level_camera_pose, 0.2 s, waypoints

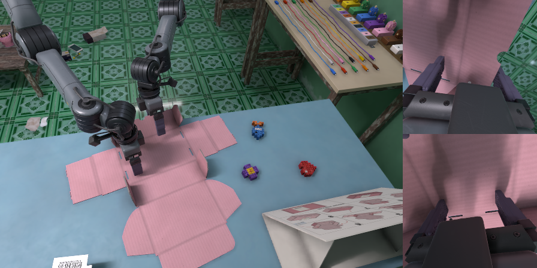R -181 733 448, 0 100 0, 45 0 -90, 93. L -119 714 588, 10 98 -17, -44 20 88, 94. Base. Camera 748, 5 79 61, 100 -6 0
R455683362500600500545500410093 L470679397510598483456520588094 B500500500

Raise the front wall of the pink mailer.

R454687363499600502546502411094 L472671393511597479456524586094
